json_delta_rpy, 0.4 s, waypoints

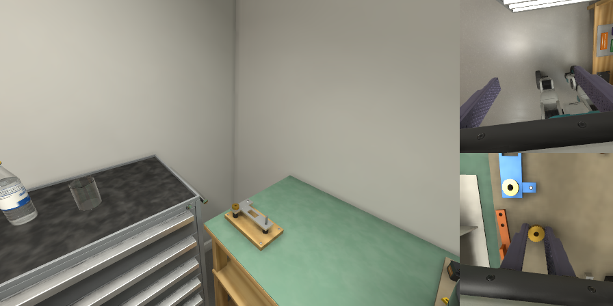R -304 -630 23, 0 0 -100, -15 -99 0, 27. L 409 163 319, 0 0 -100, 0 -100 0, 128. Base. Head -40 25. Camera 141 -59 561, 70 -58 -42, -64 -77 0

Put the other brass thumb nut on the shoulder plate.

{"right": {"position": {"x": 0.1, "y": 0.0, "z": 15.3}, "grip": 0.00}, "base": {"forward": -0.1, "left": 0.0, "turn_left": 0.0}}
